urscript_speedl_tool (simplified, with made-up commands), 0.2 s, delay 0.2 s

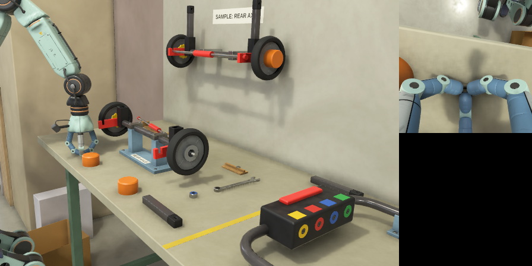R -408 419 1249, 1 100 0, -27 1 96, 7, tips 0 -13 132, 10 6 133, -10 6 133. Base. Camera 422, 1 25 97, 100 -2 0

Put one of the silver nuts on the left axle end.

speedl(in_tool([0.000, 0.000, -0.057, 0.00, 0.00, 0.00]), a=5)
rq_move(255)
set_thumb([0.000, 0.000, 0.000])
set_index([0.000, 0.000, 0.000])
set_middle([0.000, 0.000, 0.000])
set_base([0.000, 0.000, 0.00])
